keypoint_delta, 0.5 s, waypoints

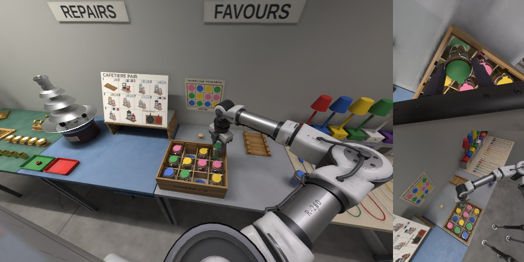R 111 509 442, 0 100 0, 60 0 -80, 49. Base. Camera 1413, 0 67 74, 100 0 0

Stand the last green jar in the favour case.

R500555500506499492494499507
